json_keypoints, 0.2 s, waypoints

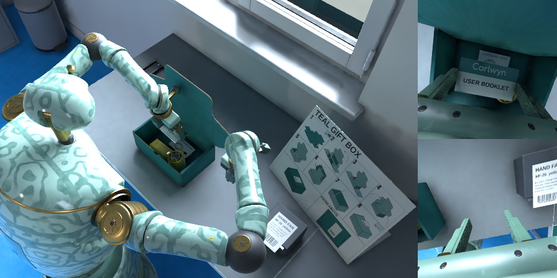R 466 -319 182, -1 -1 -100, 1 -100 1, 60. L 483 16 134, 19 0 -98, -1 -100 -1, 104. Base. Camera -2 -669 1261, 40 41 -82, 71 -70 0
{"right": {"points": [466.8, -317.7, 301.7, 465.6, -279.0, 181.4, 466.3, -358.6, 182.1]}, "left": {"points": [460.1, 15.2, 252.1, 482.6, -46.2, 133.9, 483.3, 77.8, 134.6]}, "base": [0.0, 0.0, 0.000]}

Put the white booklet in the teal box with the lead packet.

{"right": {"points": [466.6, -317.5, 301.8, 465.4, -278.6, 181.5, 466.1, -358.2, 182.1]}, "left": {"points": [463.2, 0.5, 247.0, 486.2, -57.2, 129.4, 487.0, 57.4, 129.2]}, "base": [0.1, -0.1, 0.000]}
